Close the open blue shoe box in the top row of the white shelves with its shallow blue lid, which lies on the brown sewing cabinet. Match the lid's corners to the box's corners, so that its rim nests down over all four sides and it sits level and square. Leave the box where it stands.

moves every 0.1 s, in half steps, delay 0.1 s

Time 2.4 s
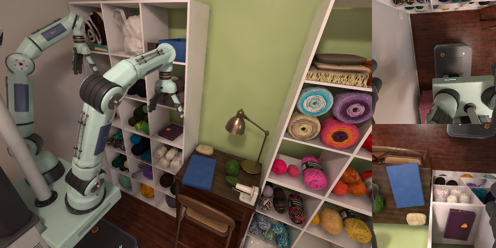C530 R475601453500600500410500543152t500408677i515590678m485590678e435550376 L344572523500600500590500457152t500592677i515409678m485409678e300550462

hold
Rt500498499i500503499m500503499
Rt500490494i500510495m500510495
Rt500481487i500520488m500520488
Rt500477482i500524484m500524484
Rt500481485i500520486m500520486
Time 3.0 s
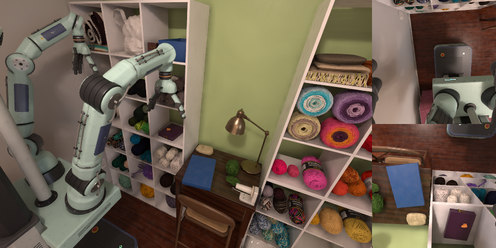C530 R475601453500600500410500543152t500392666i515607669m485607669e435550376 L344572523500600500590500457152t500592677i515409678m485409678e300550462

hold
hold
hold
R500502500
R506514499502500500500
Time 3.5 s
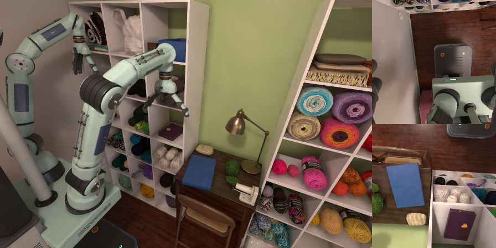C530 R475601453500600500410500543152t500381657i515618660m485618660e435550376 L344572523500600500590500457152t500592677i515409678m485409678e300550462

R514532498504498499500
R527558495506498497500
R535580494509496495500
R541594493511496495500
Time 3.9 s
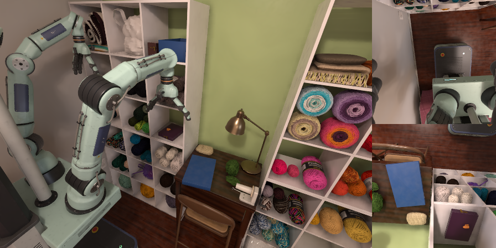C530 R480610452501600503409500542152t500381657i515618660m485618660e435550373 L344572523500600500590500457152t500592677i515409678m485409678e300550462

R543600493513496496500
R543600493513496496500
R543600491513496494500
R543600491513494494500
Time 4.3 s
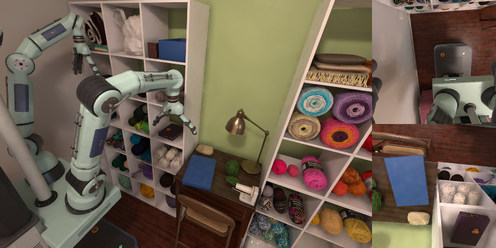C530 R488629451504599510408500539152t500381657i515618660m485618660e436551371 L344572523500600500590500457152t500592677i515409678m485409678e300550462

R543602491513494496500
R545602494513496496500
R545602494513496494500
R545600494513496494500
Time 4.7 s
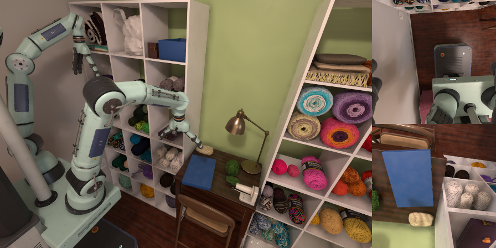C530 R498653450507598519407499536152t500381657i515618660m485618660e440553375 L344572523500600500590500457152t500592677i515409678m485409678e300550462

R545602492513496494500
R545602492513496496500
R545602492513494496500
R545602494513494494500
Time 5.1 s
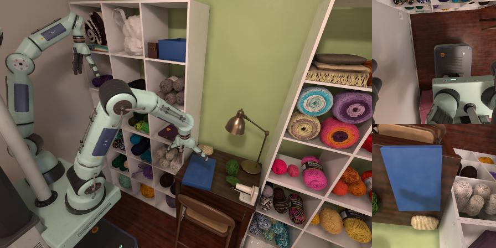C530 R506673449509596527406499533152t500381657i515618660m485618660e447556380 L344572523500600500590500457152t500592677i515409678m485409678e300550462

R543602493513496494500
R541596493511496495500
R539590493511496495500
R537584495511496495500
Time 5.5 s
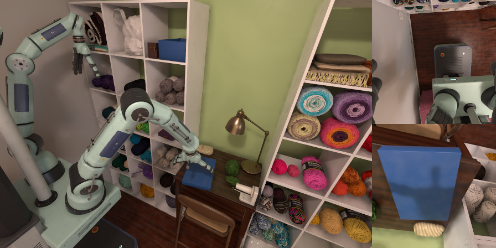C530 R517696447510593535404500529152t500381657i515618660m485618660e464568384 L344572523500600500590500457152t500592677i515409678m485409678e300550462

R535578494510496497500
R529562496508498497500
R519542496506498497500
R510522499
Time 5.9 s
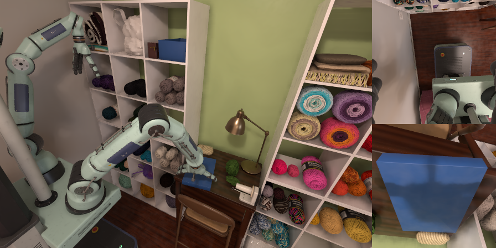C530 R524711446511590541404500527152t500381657i515618660m485618660e475579381 L344572523500600500590500457152t500592677i515409678m485409678e300550462

hold
hold
hold
R501512508
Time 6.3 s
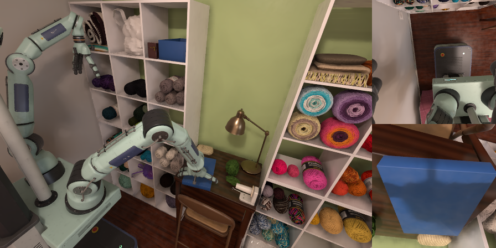C530 R524713446512590542404500527152t500381657i515618660m485618660e476580380 L344572523500600500590500457152t500592677i515409678m485409678e300550462

R504526519
R506542531e529538514
R507550537e534548516
R507550537e530546520
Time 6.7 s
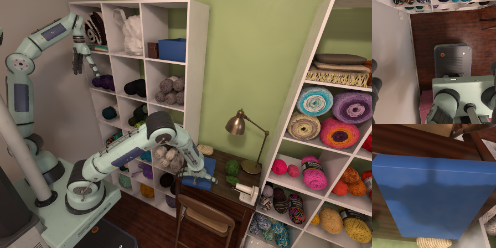C530 R525720451512590542404500526152t500381657i515618660m485618660e482587383 L344572523500600500590500457152t500592677i515409678m485409678e300550462

R506542533e524540521
R503530523
R504516513
R501508504
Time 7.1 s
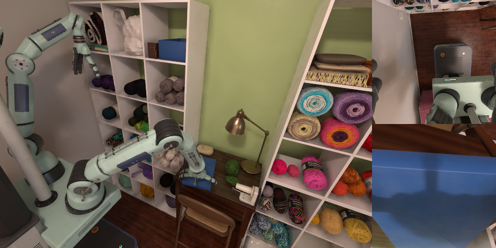C530 R527728457512590542404500527152t500381657i515618660m485618660e486594387 L344572523500600500590500457152t500592677i515409678m485409678e300550462

R500502502
hold
hold
Rt500504503i500498501m500498501
Rt500507506i500494503m500494503
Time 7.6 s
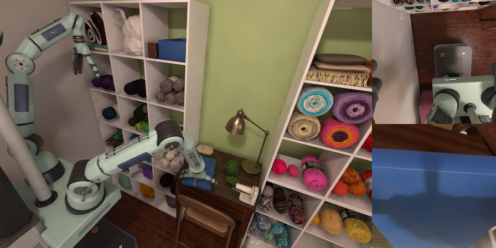C530 R527728457512590542404500527152t500381657i515618660m485618660e486594387 L344572523500600500590500457152t500592677i515409678m485409678e300550462

hold
Rt500505505i500495503m500495503
Rt500505504i500495503m500495503
Rt500506504i500495503m500495503
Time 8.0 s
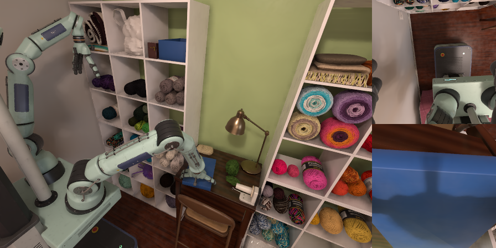C530 R527728457512590542404500527152t500388663i515612664m485611664e486594387 L344572523500600500590500457152t500592677i515409678m485409678e300550462

Rt500502501i500501500
Ri500502499m500495504
Rt500499499
Ri500501499m500496503
Rt500502502i500499501m500499501
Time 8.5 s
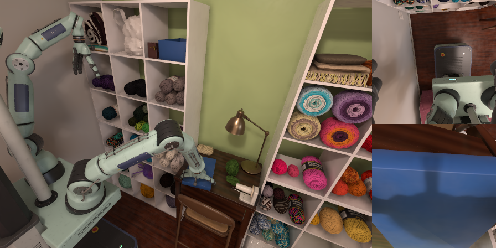C530 R527728457512590542404500527152t500389663i515614663m485606668e486594387 L344572523500600500590500457152t500592677i515409678m485409678e300550462

Rt500510506i500494504m500495503
Rt500516509i500489507m500490505
Rt500517509i500488507m500487506
Ri500488506m500486506
Rt500516508i500488506m500485507
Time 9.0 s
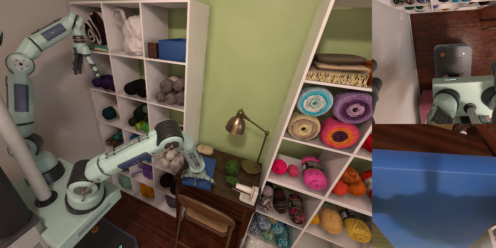C530 R527728457512590542404500527152t500394667i515608666m485604669e486594387 L344572523500600500590500457152t500592677i515409678m485409678e300550462

hold
Ri500491504
hold
L500498500
R500492500e502494496 L500490500e500490500
R500476500e502478496 L500474500e498474500
R500458502e500460498 L500458500e502460500
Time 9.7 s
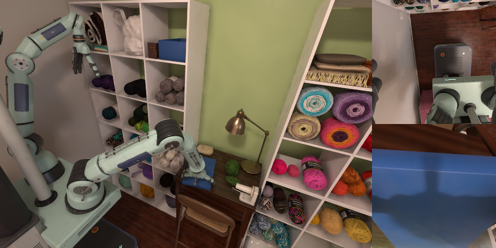C530 R527727457512590542404500527152t500394667i515607665m485604669e486593387 L344571523500600500590500457152t500592677i515409678m485409678e300550462

R500448500e498452500 L500448500e508456501
R500448500e496450499 L500448500e508458503
R500454500e498456498 L500454500e504460502
R500462500e502462498 L500462500e498460500
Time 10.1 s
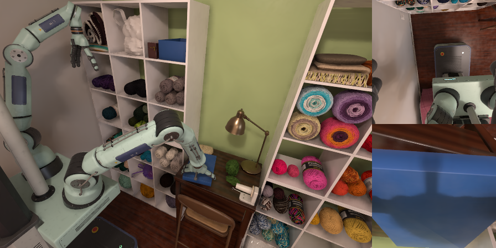C530 R527715457512590542404500527152t500394667i515607665m485604669e485581386 L344559523500600500590500457152t500592677i515409678m485409678e302539462

R500474500e506470501 L500474500e488458497
hold
hold
hold
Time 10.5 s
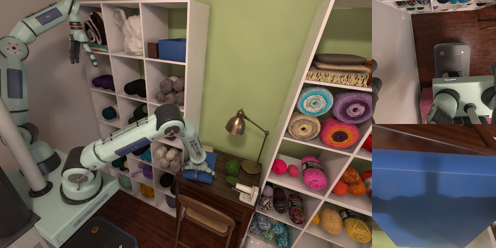C530 R527712457512590542404500527152t500394667i515607665m485604669e486577387 L344556523500600500590500457152t500592677i515409678m485409678e300533462

hold
hold
R497484496502500500500
R495466489
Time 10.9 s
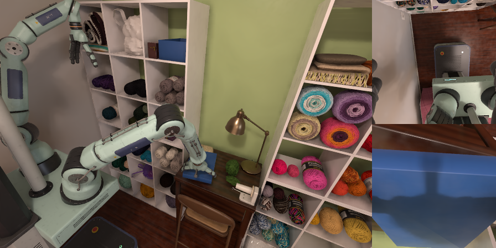C530 R527712457512590542404500527152t500394667i515607665m485604669e486578387 L344556523500600500590500457152t500592677i515409678m485409678e300533462

R491440477504502499500
R486420466t500514507m500485507
R484410454502504500500
R484410448502508500500
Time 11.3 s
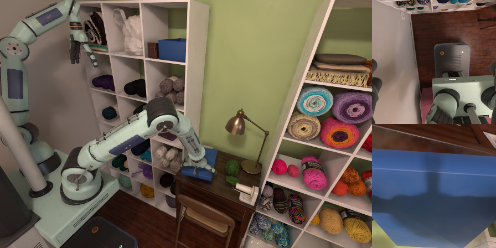C530 R524695450513589544404500529152t500394667i515607665m485604669e478565377 L344556523500600500590500457152t500592677i515409678m485409678e300533462

R483414439502512500500
R484416433500512502500
R482418433498512502500
R480416437498512502500
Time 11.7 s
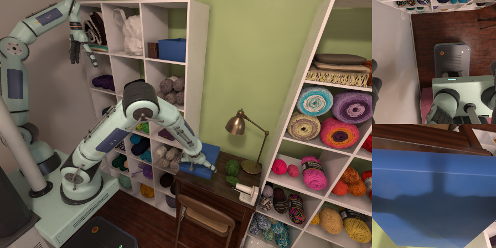C530 R521679438517589543407500536152t500394667i515607665m485604669e467554369 L344556523500600500590500457152t500592677i515409678m485409678e300533462

R473412446500512502500
R467408458500510502500
R459406471500506502500
R456404480500504500500
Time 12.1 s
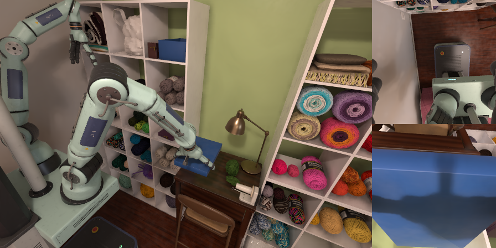C530 R513658427520589540410500544152t500394667i515607665m485604669e441537366 L344556523500600500590500457152t500592677i515409678m485409678e300533462

R453404490500504500500
R452404496
R450404500
R449406504
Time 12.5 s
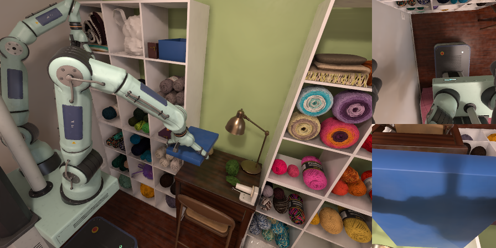C530 R503637425521589540411501546152t500394667i515607665m485604669e418529369 L344556523500600500590500457152t500592677i515409678m485409678e300533462

R446406509502500500500
R446406513e418496481
R448406516502498500500e426500477
R450406516e431502487
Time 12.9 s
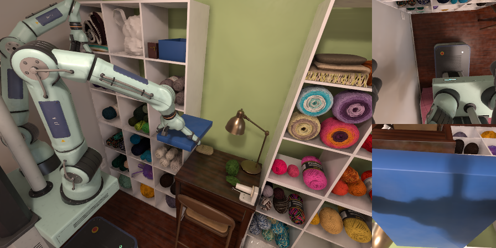C530 R493620427522589540411501546152t500394667i515607665m485604669e402527368 L344556523500600500590500457152t500592677i515409678m485409678e300533462

R449406520502498502500e434504496
R449406524e440506498
R449406524502498500500e448506497
R451406524e454506496
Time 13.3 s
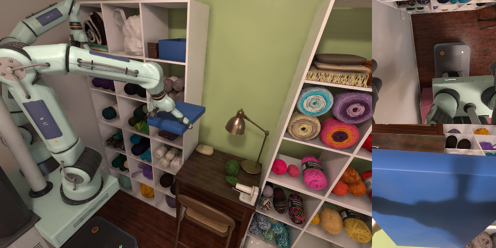C530 R481600431522589541411501545152t500394667i515607665m485604669e387528367 L344556523500600500590500457152t500592677i515409678m485409678e300534462

R451406524502498500500e462506497
R450406528t500513507m500484507e470506500
R452406530e478504501
R454406530502498500500e486502502
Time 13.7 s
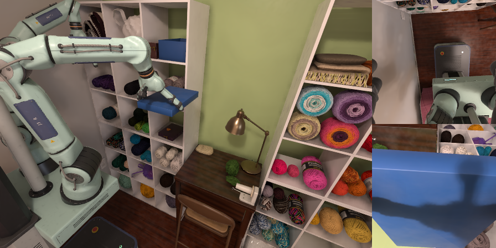C530 R471580437522588542411501545152t500394667i515607665m485604669e378530367 L344556523500600500590500457152t500592677i515409678m485409678e300533462

R454408530e491502505
R454408532e497500508
R453408534502500500500e503498510
R453408536e508496513
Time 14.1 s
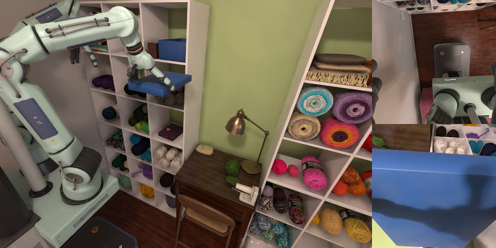C530 R460560444522588543410501544152t500394667i515607666m485604669e375530368 L344556523500600500590500457152t500592677i515409678m485409678e300533462

R455410537502498500500e516496516
R457412535e522494521
R461420533502498500500e523494523
R466432528
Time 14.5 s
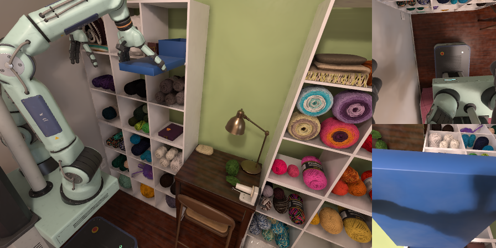C530 R450539452522587543410500544152t500394667i515607666m485604669e379529374 L344556523500600500590500457152t500592677i515409678m485409678e300533462

R475452521
R486470512502500500500 L500500500
R495486505
R498496502
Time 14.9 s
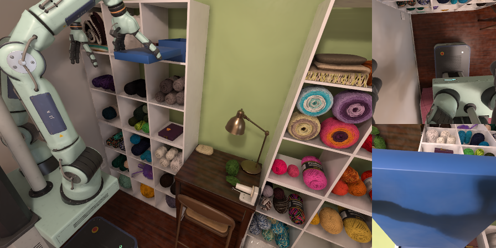C530 R446532455522587544410500544152t500394667i515607666m485604669e383528376 L344556523500600500590500457152t500592677i515409678m485409678e300533462

hold
hold
R502496500504500497500
R502488502511500495500
R501478506519498490500
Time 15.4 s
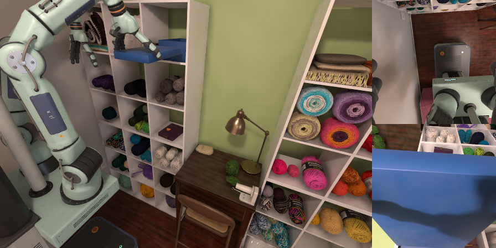C530 R446531456523586546410500544152t500394667i515607666m485604669e381528375 L344556523500600500590500457152t500592677i515409678m485409678e300533462

R507472511526498487500
R515468524528500485500e471508486
R523466541528500487500e484504502
R531472560521500491500e504498519
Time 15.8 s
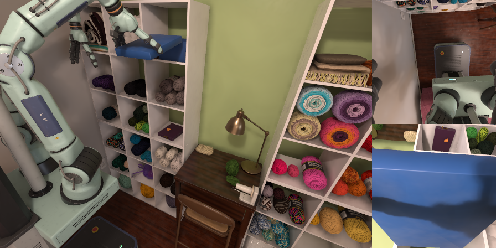C530 R448526459528576559410500543152t500394667i515607666m485604669e377529372 L344556523500600500590500457152t500592677i515409678m485409678e300533462

R535480573515500494500e524494531
R538486579509500495500e537492543
R536490579506498497500e544494550
R535490577504498497500e544496552
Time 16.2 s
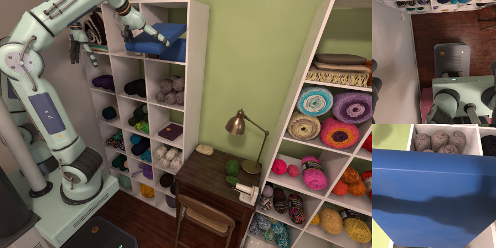C530 R455521473532568566410500543152t500394667i515607666m485604669e382528379 L344556523500600500590500457152t500592677i515409678m485409678e300533462

R535490573504500497500e544500554
R534490567
R530492562504500499500
R529492558504500497500
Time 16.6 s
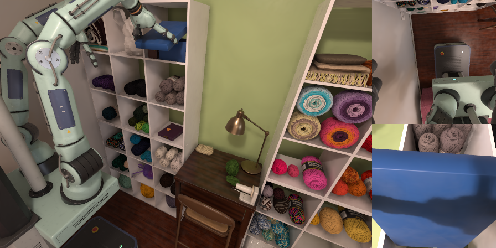C530 R463519489533566567410501543152t500394667i515607666m485604669e392528391 L344556523500600500590500457152t500592677i515409678m485409678e300534462

R525492556502500496500
R523492553501500496500
R526494552
R526494550501500496500
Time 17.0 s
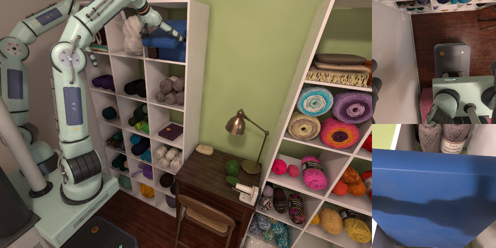C530 R468517501534565568410502543152t500394667i515607666m485604669e400530404 L344556523500600500590500457152t500592677i515409678m485409678e300534462

R523494543
R514496532
R510498517502500498500
R503498506
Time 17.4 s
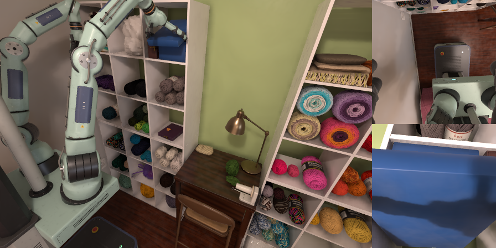C530 R473517510536565567410504544152t500394667i515607666m485604669e409535416 L344556524500600500590500457152t500592677i515409678m485409678e300534462

hold
Ri500493505m500483508
hold
hold
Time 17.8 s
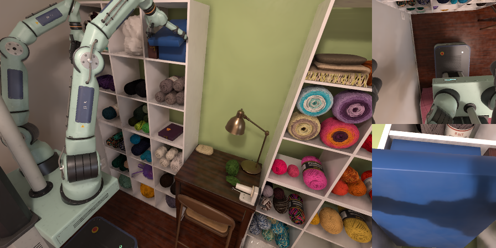C530 R473517511536564568410504544152t500394667i515607666m485603669e408535416 L344556523500600500590500457152t500592677i515409678m485409678e300534462

R500504498500502500500
R498508498
R500510500
R502508498
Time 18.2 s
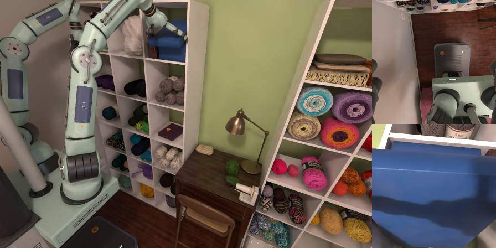C530 R473518511536564567410504544152t500393667i515607666m485603670e407534415 L344556523500600500590500457152t500592677i515409678m485409678e300534462

R504508497
R504506497
R502504498
R502506498
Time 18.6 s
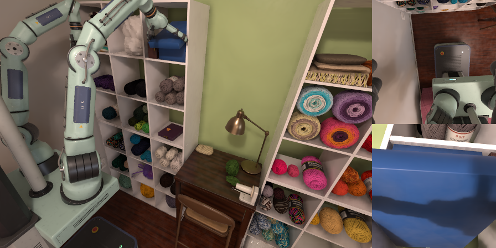C530 R474519510536564567410504544152t500393667i515607666m485603670e405534413 L344556523500600500590500457152t500592677i515409678m485409678e300534462

R502506498
R500506500
R500506500500500502500
R500508500
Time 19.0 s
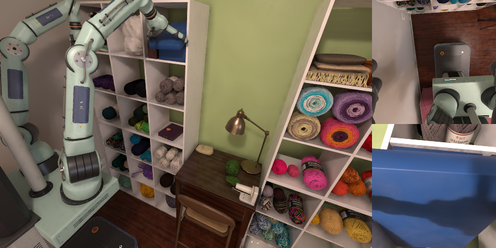C530 R474521510536565567410504544152t500393667i515607666m485603670e404533412 L344556523500600500590500457152t500592677i515409678m485409678e300534462

hold
R500500500502500500500
hold
Ri500493503m500484507
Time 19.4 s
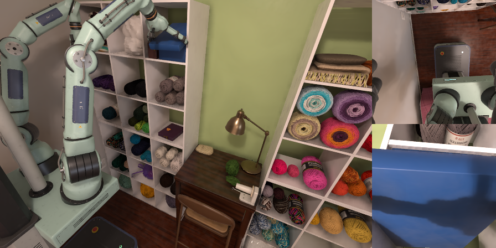C530 R474522510536565568410503544152t500393667i515607666m485603670e404533412 L344556523500600500590500457152t500592677i515409678m485409678e300534462

R500500500
R498502500498498504500
R498504502493498507500
R500506502493498507500
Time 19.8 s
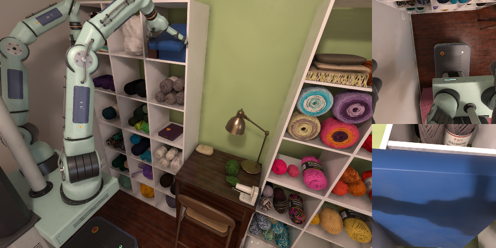C530 R474522510533567566410502544152t500393667i515607666m485603670e407534414 L344556523500600500590500457152t500592677i515409678m485409678e300534462

R502508502493500507500
R500506500493500505500
R498506500494500503500
hold
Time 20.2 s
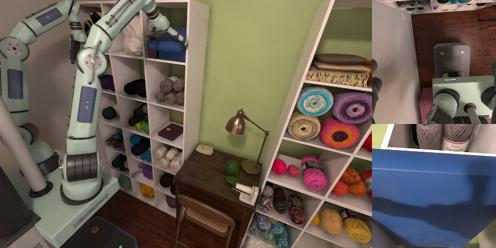C530 R474524510531571563410500544152t500393667i515607666m485603670e412536418 L344556523500600500590500457152t500592677i515409678m485409678e300534462

hold
R500500500
hold
Rt500511506i500497503m500487506
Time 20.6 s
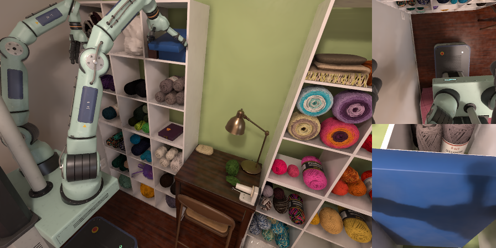C530 R474524510531572563410500544152t500393667i515607666m485603670e412537419 L344556523500600500590500457152t500592677i515409678m485409678e300534462

Rt500507504i500500501m500490505
Rt500504503i500501500m500493504
Rt500503502i500501500m500494503
Rt500502501i500501499m500495502
Rt500502501
